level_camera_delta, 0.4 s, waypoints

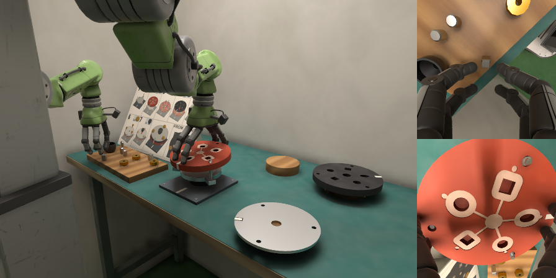R -25 313 832, -5 100 -1, -68 -4 -73, 126, tips 19 -85 138, 18 88 137, -18 87 138, -18 -85 139. L -390 340 979, 0 100 0, -5 0 -100, 26, tips 18 21 147, 18 -21 147, -18 -21 147, -18 21 147. Base. Camera 406, -1 30 95, 100 2 0

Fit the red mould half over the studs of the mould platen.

R501501503500500500500t500511505i500480509m500481508r500518508 L500501502500500500499i500500499m500500499r500500499 B500500500
